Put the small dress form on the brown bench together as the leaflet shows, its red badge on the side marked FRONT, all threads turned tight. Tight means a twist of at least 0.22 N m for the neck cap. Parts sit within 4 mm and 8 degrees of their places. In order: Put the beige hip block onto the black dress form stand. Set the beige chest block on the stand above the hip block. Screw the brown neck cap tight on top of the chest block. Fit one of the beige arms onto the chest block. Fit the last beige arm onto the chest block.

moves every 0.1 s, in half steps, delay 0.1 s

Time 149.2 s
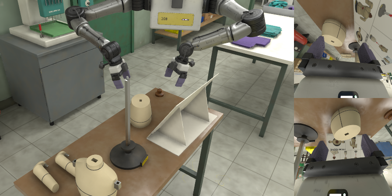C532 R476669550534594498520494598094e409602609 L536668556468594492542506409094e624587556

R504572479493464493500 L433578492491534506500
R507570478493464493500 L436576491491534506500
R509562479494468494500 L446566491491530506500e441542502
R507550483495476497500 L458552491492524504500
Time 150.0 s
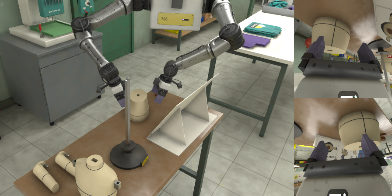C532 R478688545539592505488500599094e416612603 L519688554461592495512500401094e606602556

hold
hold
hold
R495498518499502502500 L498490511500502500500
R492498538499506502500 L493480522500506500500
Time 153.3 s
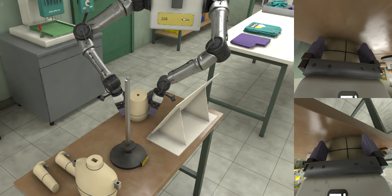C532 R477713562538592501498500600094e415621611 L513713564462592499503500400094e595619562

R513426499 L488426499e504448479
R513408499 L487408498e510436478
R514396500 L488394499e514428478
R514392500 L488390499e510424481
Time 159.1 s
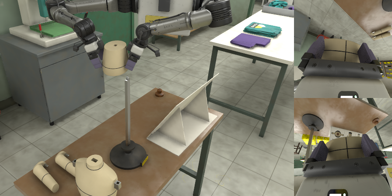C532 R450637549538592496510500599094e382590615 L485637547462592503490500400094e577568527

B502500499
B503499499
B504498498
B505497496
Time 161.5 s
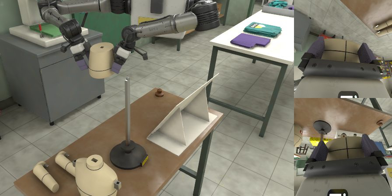C532 R435637543538592494517500599094e372590613 L469637538462592506484500401094e560568512

B508497495
B509497494
B509496494
B509496494
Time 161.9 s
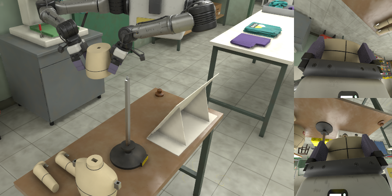C532 R432637541538592493519500598094e370590613 L466637536462592507482500402094e557568509

B510497493
B510497493
B509496494
B508497495
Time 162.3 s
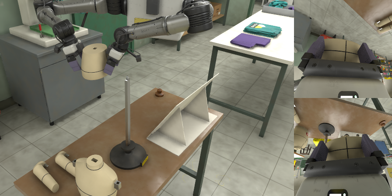C532 R427637539538592492521500598094e367590612 L462637534462592507480500402094e552568505

B507498495
B506497495
B505498496
B505499497
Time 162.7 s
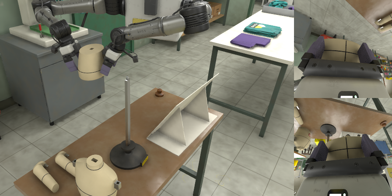C532 R424637538537592492522500598094e364590612 L458637532462592508479500402094e548568501

hold
hold
B501500499
B502499498
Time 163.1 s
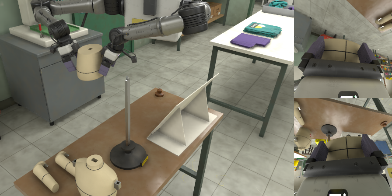C532 R423637538537592492522500597094e364590612 L458637532462592508478500402094e547568500

B504498498
B505498497
B506498496
B508498495
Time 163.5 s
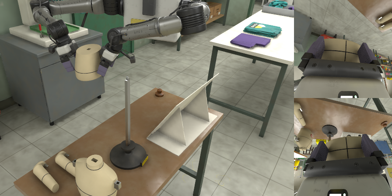C532 R421637537537592491523500597094e363590611 L455637530462592508477500403094e544568498

B509498494
B509497494
B509496494
B510497493
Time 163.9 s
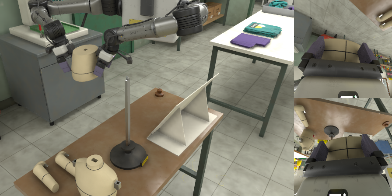C532 R417637535537592490525500597094e360590611 L451637528463592509476500403094e540568494

B510498493
B509497494
B508497495
B508498495
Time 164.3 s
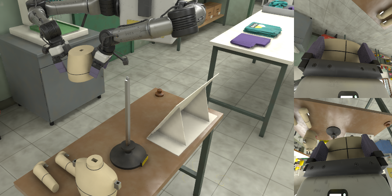C532 R413637534537592490527500596094e358590610 L447637526463592510474500403094e535568490

B507498495
B505498496
B503499497
B502500499
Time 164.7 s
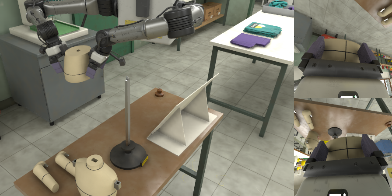C532 R411637533537592489528500596094e356590610 L445637525463592510473500404094e532568488

hold
B501499499
B502499498
B504499497
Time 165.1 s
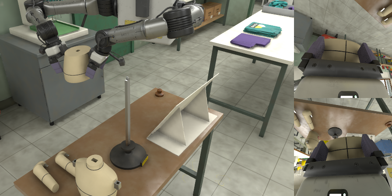C532 R410637533537592489528500596094e356590610 L444637525463592510472500404094e531568487

B506499497
B507498496
B508498495
B509498494
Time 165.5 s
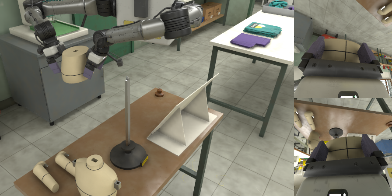C532 R408637531537592489529500596094e355590610 L442637523463592511471500404094e529568486

B509497493
B510497493
B510498494
B510498494
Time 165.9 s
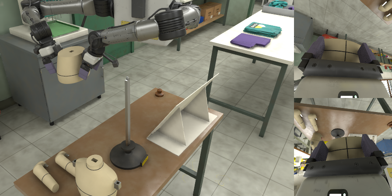C532 R404637530536592488531500595094e352590609 L438637521463592512469500405094e524568482

B509498494
B508498494
B507498495
B507499496
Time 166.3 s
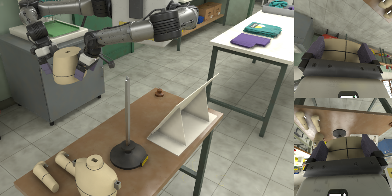C532 R400637528536592487533500594094e349590609 L434637519464592512468500405094e519568477

B505499496
B504499497
hold
hold
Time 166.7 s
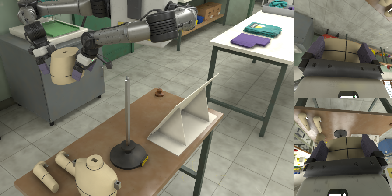C532 R398637528536592487534500594094e349590608 L432637518464592513467500406094e517568476

hold
B501500499
hold
hold
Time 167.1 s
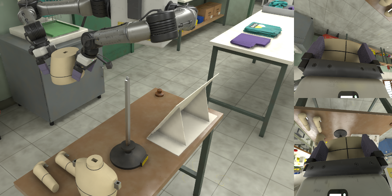C532 R398637528536592487534500594094e349590608 L432637517464592513467500406094e517568475

hold
hold
hold
R534486483 L510486490
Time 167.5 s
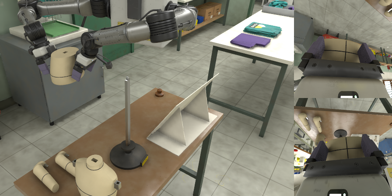C532 R398637528536592487534500594094e349590608 L432637517464592513467500406094e517568475

R560474468 L536474475
R580466452 L558466460
R589462448 L565462455502502500500
R591460448 L568458454e590476489
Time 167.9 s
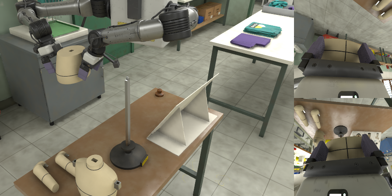C532 R411631520536592487534500594094e350590594 L445631509464592513466500406094e533565472

R591458448 L568456454e591474496
R592458447498500498500e530480400 L568456453e590484499
R594456447 L568456453e596488503
R592454447 L568454453500502502500e594490509
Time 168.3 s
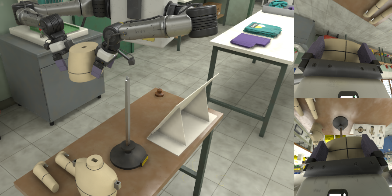C532 R426623510536592487535499594094e354588579 L459623500464592514466500406094e549561471

R592454447 L568454453e591492514
R589454448 L566454453e584492519
R589452448498500498500 L563452455
R589450448 L564450453
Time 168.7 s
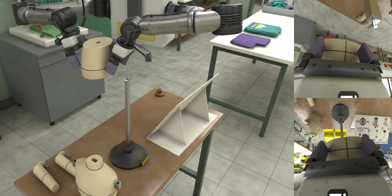C532 R444612498536593487536500593094e366581556 L478612487464592514465500406094e575560475

R590452446 L564452453500502500500
R590458444498500498500 L566458451
R592466447 L566464451e561504528
R585480451498502500500 L559480454500502502500e550504525
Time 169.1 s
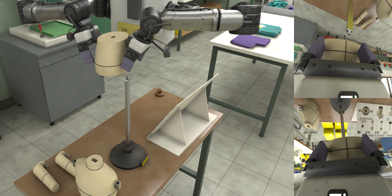C532 R461604487536592487537499593094e380575541 L494603476464592514464500407094e591561482

R573496457 L547498461500504502500
R551514472 L528512477
R532522487 L508520493
R517518496 L494516501
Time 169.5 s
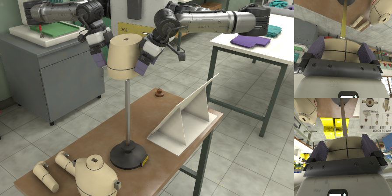C532 R470605481535593486538500592094e388576535 L503605469464592514462500407094e598564485

R515508497 L489508504
hold
hold
R513500499498498498500
Re505494497
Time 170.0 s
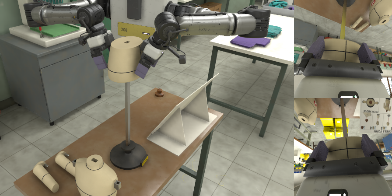C532 R470606481535593486538500592094e388576535 L503606469464592514462500407094e598565485

hold
hold
hold
R515504499 L490504506
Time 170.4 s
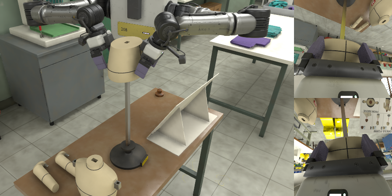C532 R470606481536592486538500592094e388575535 L503606469464592514463500407094e598565485

R514508501 L490508508
R514516501 L490516508
R514522501 L490520506
R515524499 L490524506
